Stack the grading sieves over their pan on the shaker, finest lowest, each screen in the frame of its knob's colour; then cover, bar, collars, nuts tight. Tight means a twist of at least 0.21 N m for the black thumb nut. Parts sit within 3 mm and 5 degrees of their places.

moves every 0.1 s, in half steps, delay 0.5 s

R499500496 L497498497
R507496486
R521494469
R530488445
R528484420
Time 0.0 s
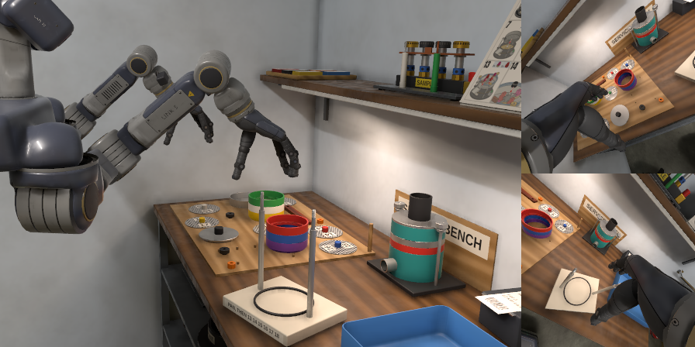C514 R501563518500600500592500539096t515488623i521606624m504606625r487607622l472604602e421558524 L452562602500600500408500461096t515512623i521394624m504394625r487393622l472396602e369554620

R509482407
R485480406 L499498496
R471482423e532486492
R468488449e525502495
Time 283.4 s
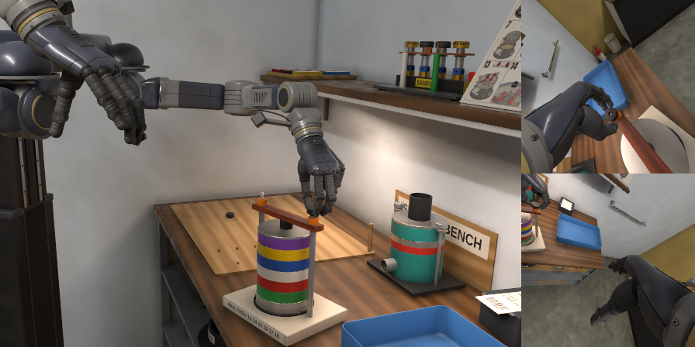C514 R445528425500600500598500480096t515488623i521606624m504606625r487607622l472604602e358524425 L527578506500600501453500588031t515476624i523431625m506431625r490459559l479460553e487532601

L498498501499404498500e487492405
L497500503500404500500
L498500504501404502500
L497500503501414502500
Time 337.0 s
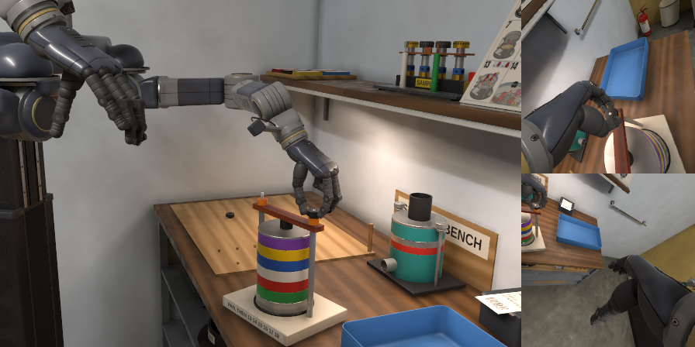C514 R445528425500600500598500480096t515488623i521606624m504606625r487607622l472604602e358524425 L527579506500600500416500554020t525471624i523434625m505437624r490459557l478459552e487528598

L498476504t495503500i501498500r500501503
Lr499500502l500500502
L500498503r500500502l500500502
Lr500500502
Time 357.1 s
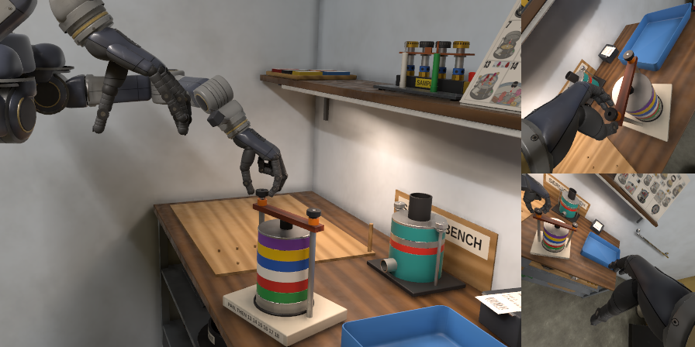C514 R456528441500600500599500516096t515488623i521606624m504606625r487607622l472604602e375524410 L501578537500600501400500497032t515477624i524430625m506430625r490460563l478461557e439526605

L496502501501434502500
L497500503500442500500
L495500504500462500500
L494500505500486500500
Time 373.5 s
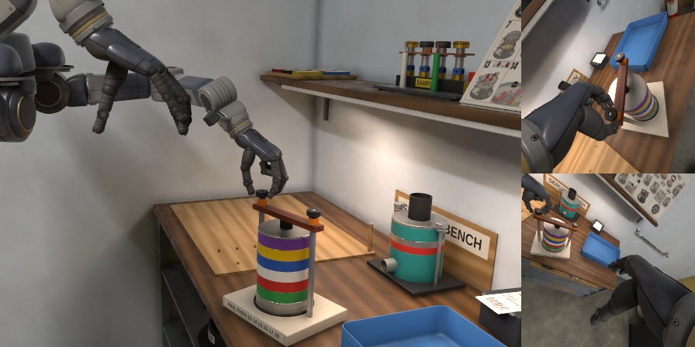C514 R456528441500600500599500516096t515488623i521606624m504606625r487607622l472604602e375525410 L501578537500600501403499524032t515477624i524430625m506430625r490460564l478461558e436525613

L496498501501420502500
L496500501500434500500
L497500503500440500500
L495500504500462500500
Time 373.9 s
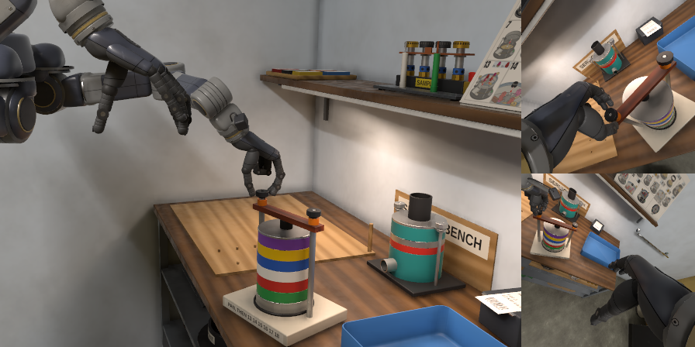C514 R456528441500600500599500516096t515488623i521606624m504606625r487607622l472604602e375525410 L501578537500600500417500444032t515477624i524430625m506430625r490460566l479461560e440523588

L494500502500486500500
L497498505
hold
hold
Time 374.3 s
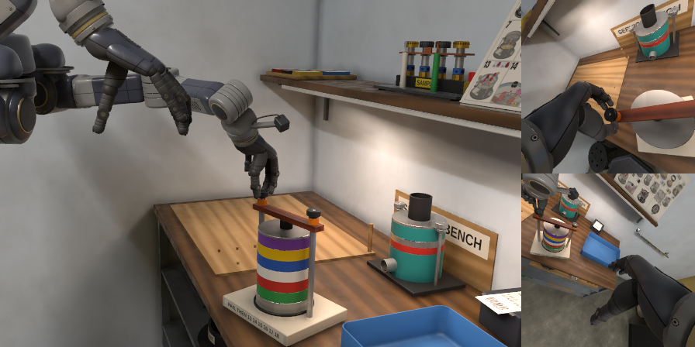C514 R456528441500600500599500516096t515488623i521606624m504606625r487607622l472604602e375525410 L502578537500600500462500407032t515477624i524430625m506430625r490460566l479461560e437526567

hold
L496498501502504499500t500495500i500505500m500506500
L496500501502508499500t500490500m500510500
L497500503500514500500i500505500m500505500
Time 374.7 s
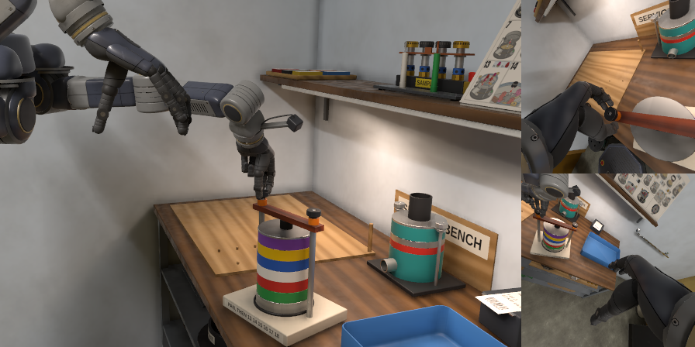C514 R456528441500600500599500516096t515488623i521606624m504606625r487607622l472604602e375525410 L501578537499600500474500403032t515477624i524430625m506430625r490460566l479461560e436527564

L497498503498522501500t500502500i500506500m500499500
L497500503498544501500t500495498i499504499m500505498l500500499e514484561
L497500503499566498500t501481494i498509497m499512496r500500498l500500498
L495500504500580500500t501474491i498511496m499514495r500500497l501500497
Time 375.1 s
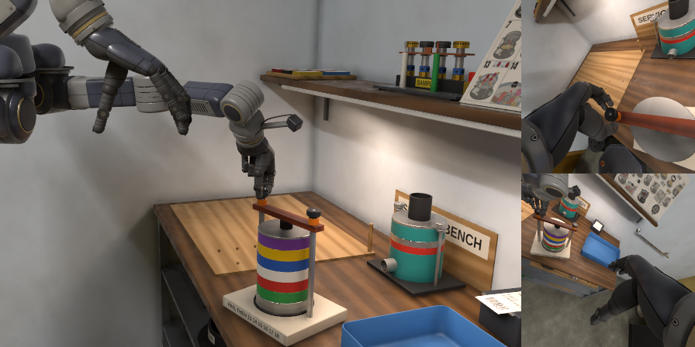C514 R456528441500600500599500516096t515488623i521606624m504606625r487607622l472604602e375525410 L501578537500600500473500404030t515476624i524431625m506431625r490460566l479461560e437527565

L495498504500588500500r500500497
L497498503498594501500t500473490i499511496m500513495r500500497l501500497e496492602
L497498503498596501500t500470488i498513495m500515493r500500497
L495498504500596500500t501467486i498515495m500516493r500500497l500500497e484504591
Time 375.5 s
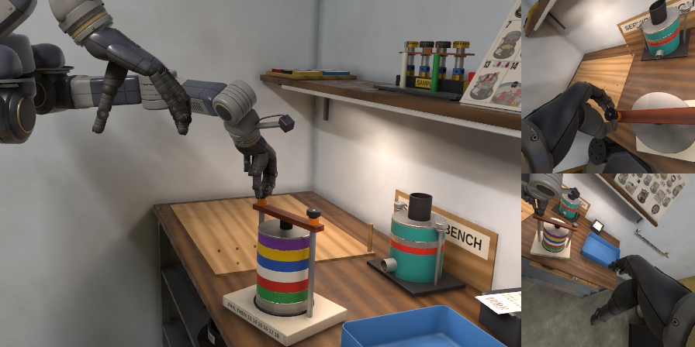C514 R456528441500600500599500516096t515488623i521606624m504606625r487607622l472604602e375525410 L501578537499600500454500411023t516473624i524435626m506434625r490460566l479461560e439525574

L497498503499596498500r500500497
L497498503497592500500t500468486r500500497l500500498e482522566
L498498504498586501500m499517492l500499498e484522550
L500498503500582500500
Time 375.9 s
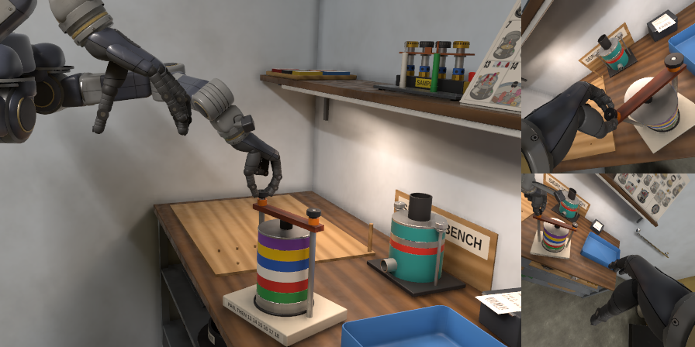C514 R456528441500600500599500516096t515488623i521606624m504606625r487607622l472604602e375525410 L501578537500600501409500458020t517471624i524436625m506436625r490460563l480461556e440522596

L500498503499580498500r499499499l500499499
L500498503497580500500e504544492
L500498503498584501500
L500498503500586500500t500468486r500498499l500499499
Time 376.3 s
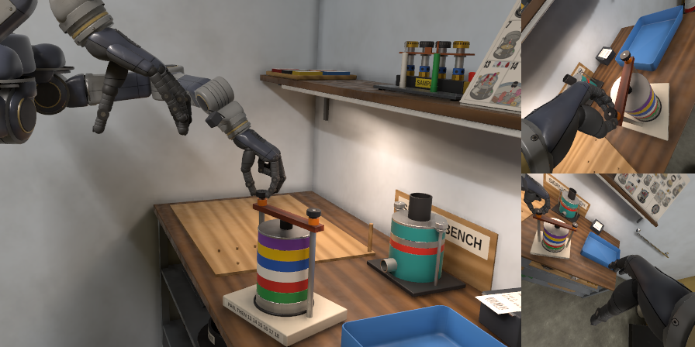C514 R456528441500600500599500516096t515488623i521606624m504606625r487607622l472604602e375525410 L501578537500600501407500536019t517470624i524436625m506435625r491461558l479461553e435526616

L500498503500582500500
L500498503500572500500
L501498502500564500500
L498498501500550500500t499468486r500499499l500499500
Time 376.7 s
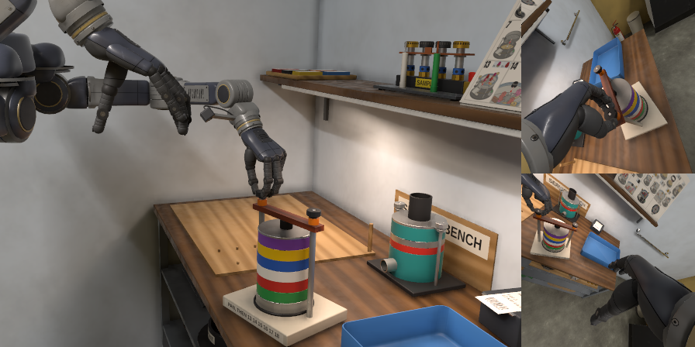C514 R456528441500600500599500516096t515488623i521606624m504606625r487607622l472604602e375525410 L501578537500600501439500579019t517470624i524436625m506435625r490460557l479460552e435533617

L498498501500526500500
hold
hold
L498498501500494500500t499474490i498512496m500514494
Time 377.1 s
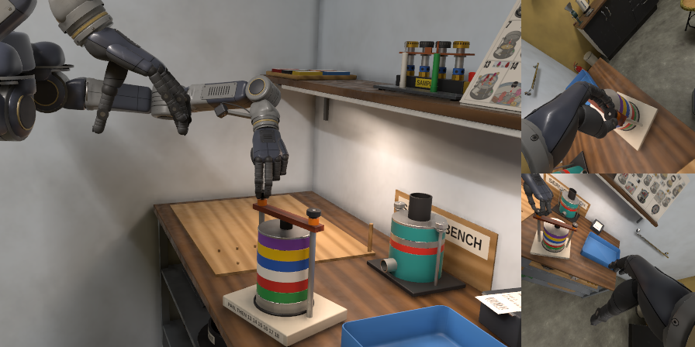C514 R456528441500600500599500516096t515488623i521606624m504606625r487607622l472604602e375524410 L501578537501600500495500600019t517470624i524436625m506435625r490458556l478459551e438537605

L498498501501484502500t499490497i499505498m500506498
L498498501501462502500t500501500i500499500m500499500e494506552
L498498501500438500500t501502500i500498500m499498500
L498498501500424500500t500502500i500497500m499497500
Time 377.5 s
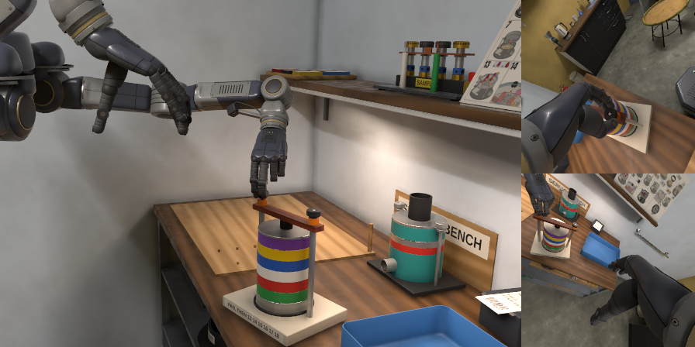C514 R456528441500600500599500516096t515488623i521606624m504606625r487607622l472604602e375524410 L501578537501600500518500598019t517470624i524436625m506435625r490457556l478458551e440534594

L497498503500418500500t500503500i500496500m500497500e481490568
L496498501500416500500t500504500i499496500m500497500r500501502l500500502
L494498499500418500500t499503500i499497500r500502506l501502505
L496498498500420500500m500499500r500501505l501503505
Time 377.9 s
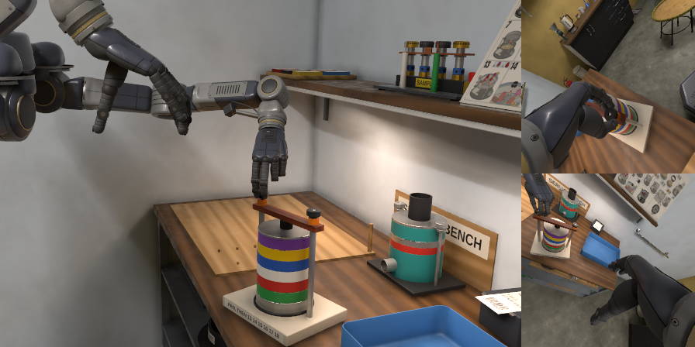C514 R456528441500600500599500516096t515488623i521606624m504606625r487607622l472604602e375525410 L501578537500600500505500600022t516472624i524436625m506434625r490457556l478458551e439536601

L497500500498420501500r500501503l501502505
L497500500497418500500r500500502l500500503
L498498501499416498500r500500502l500500502
L498498501500410500500r500500502l500500502e518470436
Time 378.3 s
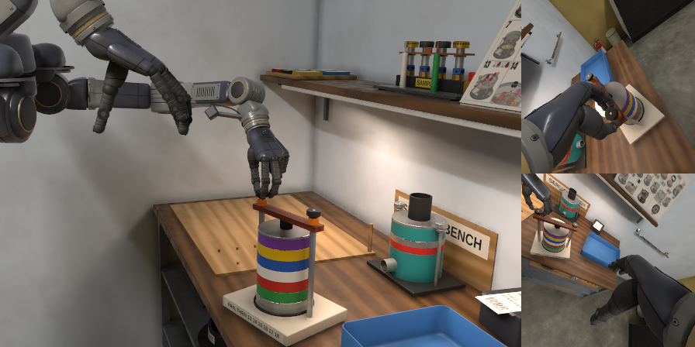C514 R456528441500600500599500516096t515488623i521606624m504606625r487607622l472604602e375525410 L501578538500600501447499585030t516476624i524431625m506430626r490458556l478458551e435534616

L498498501500402500500r500500502
L498498501500400500500r500500502
L497498500500400500500r500500502e511496397
L496500501500400500500
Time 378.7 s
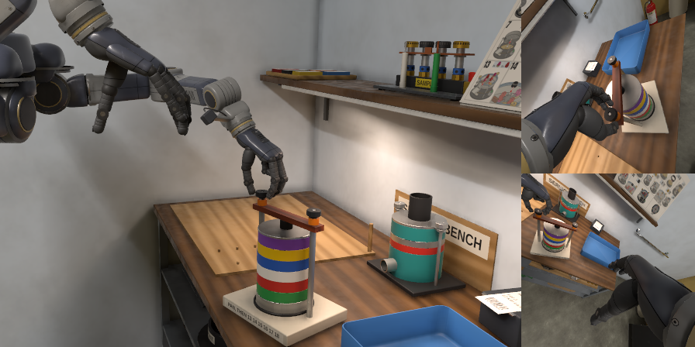C514 R456528441500600500599500516096t515488623i521606624m504606625r487607622l472604602e375525410 L501579537500600500405500532033t515477624i524429625m506430626r490459562l479461558e436524613

L497498503501404502500r500501501
L494500502501420502500
L496500501500434500500
L497500503500442500500
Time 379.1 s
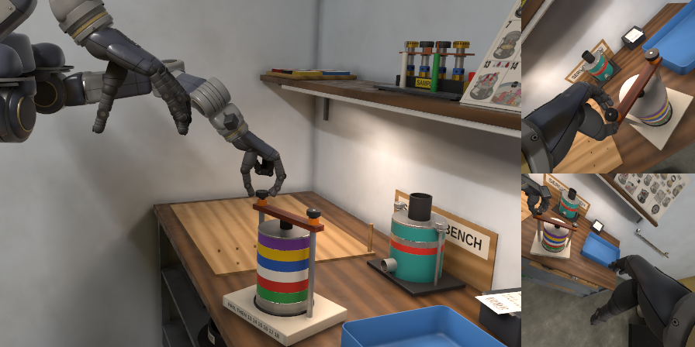C514 R456528441500600500599500516096t515488623i521606624m504606625r487607622l472604602e375525410 L501578537500600500408500460033t515477624i524429625m506430626r490459565l478461559e440521594

L494500502500462500500
L494500502500486500500
hold
hold
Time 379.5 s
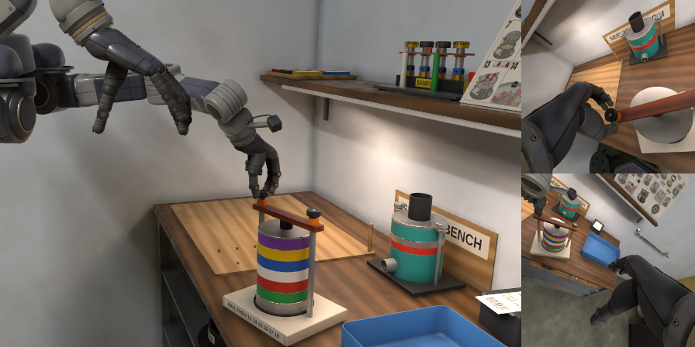C514 R456528441500600500599500516096t515488623i521606624m504606625r487607622l472604602e375525410 L501578537500600500452500412033t515477624i524429625m506430626r490460566l479461559e439525572

L497498503500504500500t500498500i500502500m500503500
L497498503500508500500t500490500i500510500m500506500
L497498503500514500500i500510500
L497498503500522500500t499500500i500505500m500506500e507488533
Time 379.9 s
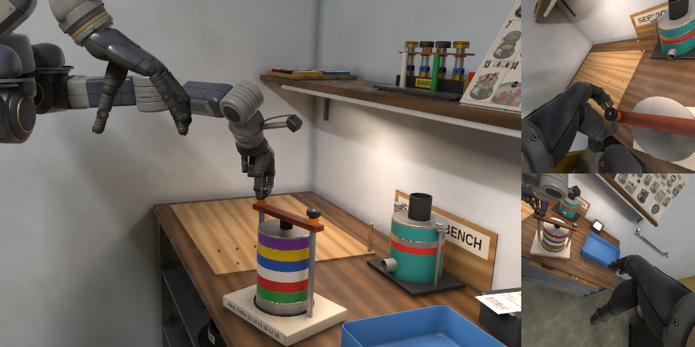C514 R456528441500600500599500516096t515488623i521606624m504606625r487607622l472604602e375525410 L501578537500600500474500404033t515477624i524429625m506430626r490460566l479461559e437526564

L497500503500544500500t500495499i499504499m500503499
L497500503500566500500t501481494i498511496m500509496r500499498l500500498
L496498501497580500500t503468488i498516494m500513493r500500497e510482598
L496498501497588500500t504465485i498518493m500515493r500500497l501500497
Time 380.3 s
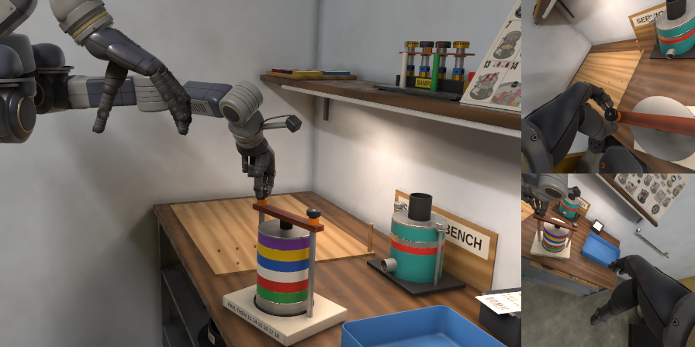C514 R456528441500600500599500516096t515488623i521606624m504606625r487607622l472604602e375525410 L501578537500600500471500404026t515474624i524433625m506432626r490460566l479461559e437526566

L497498503500594500500t504465485i497519493r500500497e496488599
L498498501500596500500r500500497l501499498
L497498500498596501500r500500497l500499498e484504591
L496498501498596501500r500500497l500500498
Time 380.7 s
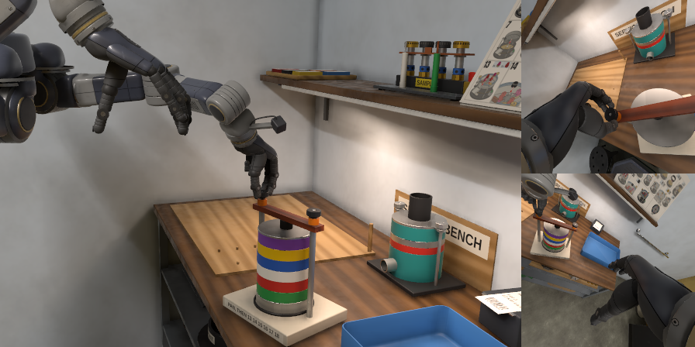C514 R456528441500600500599500516096t515488623i521606624m504606625r487607622l472604602e375525410 L501578537500600501442501419022t515473624i524436626m506436625r490460566l479461559e440523579

L496498501499592498500r500500497l500500498
L496498501499586498500t504467486l500499498
Re503498500 L496498501500582500500e492536528
L496498501500580500500t504468487i497518494m499514494r499499498l500499498
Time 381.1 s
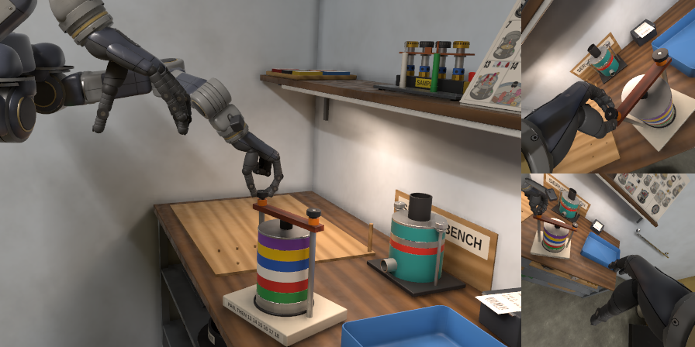C514 R456528441500600500599500516096t515488623i521606624m504606625r487607622l472604602e375525410 L501579537500600501403500476020t515471624i524436625m507437625r490460562l479460556e439521601

L497498503498580501500
L497498503500584500500t503473490i498516495m499511495r500499499
L497498503500586500500t502476492i499515495m499510496r500498499
L496498501500582500500t502473490i498517494m500512495e521504434
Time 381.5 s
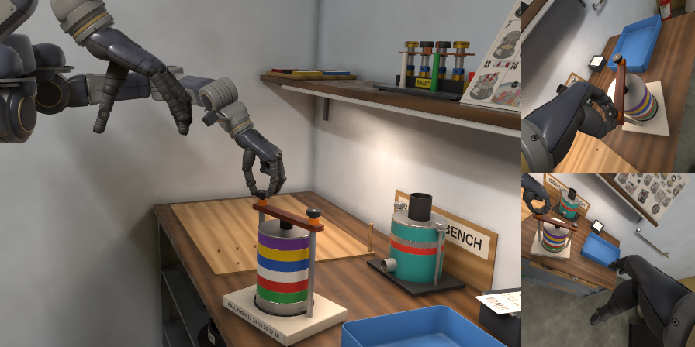C514 R456528441500600500599500516096t515488623i521606624m504606625r487607622l472604602e375525410 L501579537500600501414500551020t515471624i524436626m507436625r491460558l479459553e435528617

L496498501499574498500t503471489
L497498503500566497500t503470488i497517494m500513495
L497498503502550499500t503469487m499513494
L496498501502526499500i497518494
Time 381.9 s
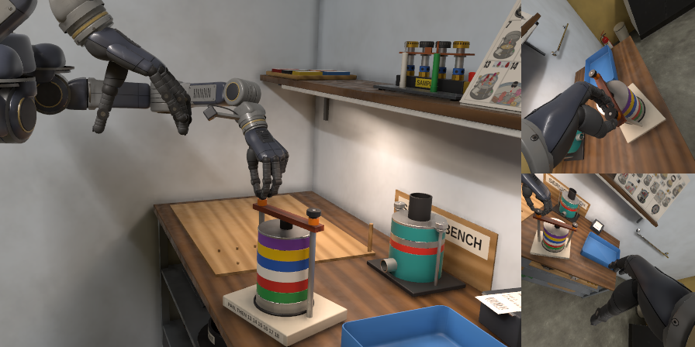C514 R456528441500600500599500516096t515488623i521606624m504606625r487607622l472604602e375525410 L501579537500600500452500588020t516471624i523435626m506436625r490459556l478459551e435535615

hold
Lt504468487
hold
L497498503500498500500t502482494i499511497m500507497
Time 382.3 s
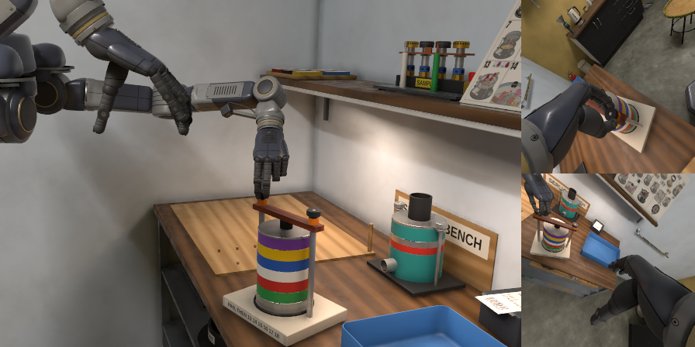C514 R456528441500600500599500516096t515488623i521606624m504606625r487607622l472604602e375525410 L501579537500600500511500599020t515471624i524435626m506437625r490458556l478459551e440534596

L496498501500492500500t500498500i500501500m500501500
L497498503500476500500t500501500i500499500m500499500
L497498503500452500500t500502500i499497500m500497500
L495498504500434500500t501502500i499496500m500496500e482512582
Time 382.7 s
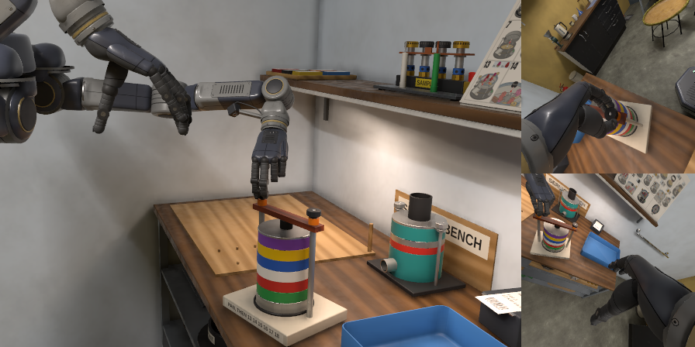C514 R456528441500600500599500516096t515488623i521606624m504606625r487607622l472604602e375525410 L501579537500600500518500598020t515471624i524435626m505437625r490458556l478459551e440534594

L495498504499426498500t501504500i500495500m500495500r500501502l500501501
L496498501499420498500t500503500r500501504l500501503e484486560
L494498499500418500500t500501500m501498500l500501503
L496498501500420500500i500500499r500501506l501501505e493456524
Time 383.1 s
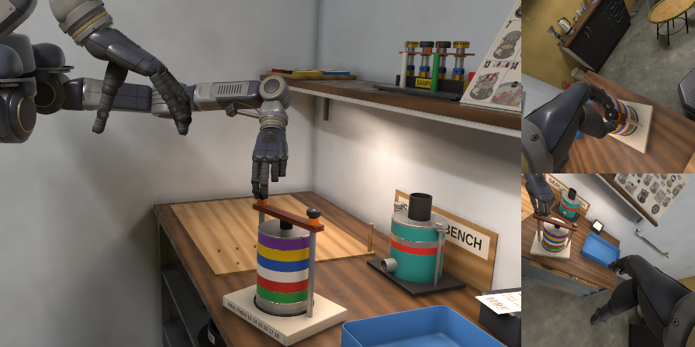C514 R456528441500600500599500516096t515488623i521606624m504606625r487607622l472604602e375525410 L501578537500600500510500600023t515474625i524435626m505436625r490458556l478459551e440535598

L497498500498420501500
L497498500498420501500r500501505l500500503
L497498500499418498500r500500502l500500502
L498498501499414498500r500500502
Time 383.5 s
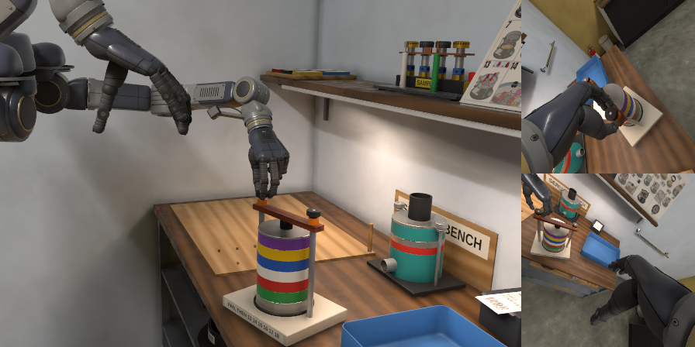C514 R456528441500600500599500516096t515488623i521606624m504606625r487607622l472604602e375525410 L501579538501600501456500590032t515477625i524429626m505431625r490459558l478459552e436535614

L497498500500408500500
L498498501500402500500l500500501
L498500501500400500500e515492405
L498500501500400500500
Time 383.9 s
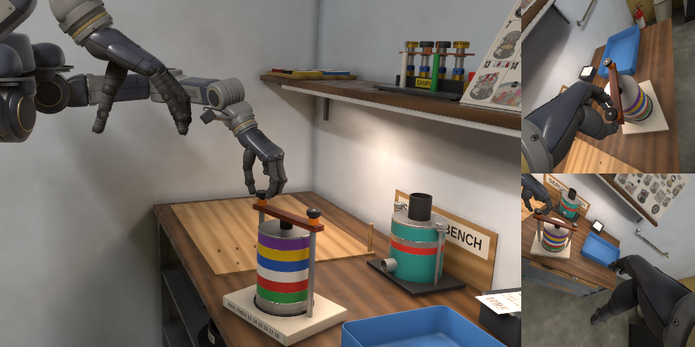C514 R456528441500600500599500516096t515488623i521606624m504606625r487607622l472604602e375525410 L501579537500600501413499549032t515477625i524430625m506430625r490460564l479460557e435526616

L497498500500400500500
L496498501500408500500
L494500502501424502500e488514401
L494500502500436503500
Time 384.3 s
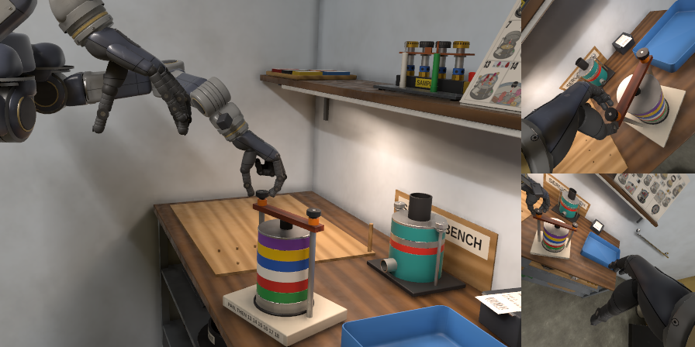C514 R456528441500600500599500516096t515488623i521606624m504606625r487607622l472604602e375525410 L501578537500600500402500482032t515477625i524429625m506430625r490460566l478461559e439521603

L496500501500446500500
L494502502500470500500
L495500504
hold
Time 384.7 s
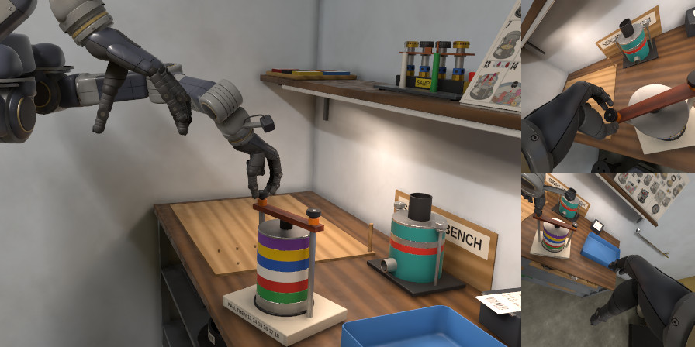C514 R456528441500600500599500516096t515488623i521606624m504606625r487607622l472604602e375524410 L502578537500600500445500417032t515477625i524429625m506430625r490460566l478460559e439524576

L498498504500500500500
L497498503
hold
Lt500494500i500504500m500505500
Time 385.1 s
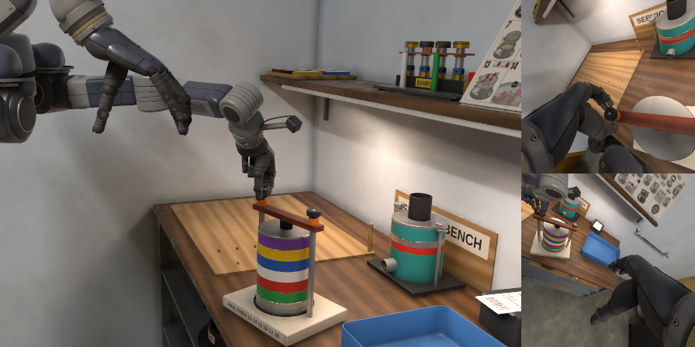C514 R456528441500600500599500516096t515488623i521606624m504606625r487607622l472604602e375524410 L501579537499600500473500404032t515477625i524429625m506430625r490460566l478460559e436526564

L495498504500504500500i500510500
L495498504500508500500t500495500m500505500
L497498503499514498500t500499500i500499500m500501500
L496500501499524498500t501484495i499504498m500506497r500500499l501500499
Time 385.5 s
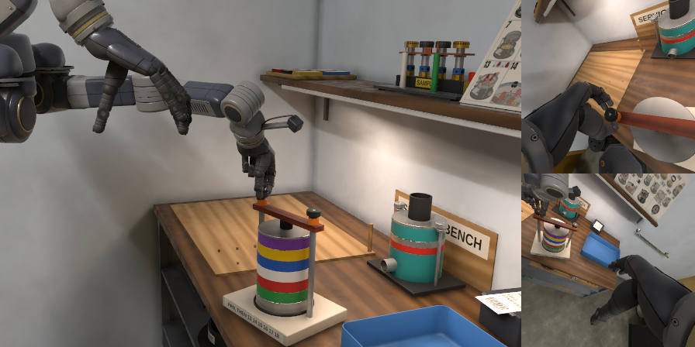C514 R456528441500600500599500516096t515488623i521606624m504606625r487607622l472604602e375524410 L501579537499600500474500404032t515477625i524429625m506430625r490460566l478460559e436526564

L496500501500546500500t502473490i498510496m499511495r500500497l501500497e514488561
L497498503500568500500t502470488i498514495m499514494
L498498504500580500500r500500497l501500497e509480593
L498498504498590501500t502470487i498515495m500516493r500500497
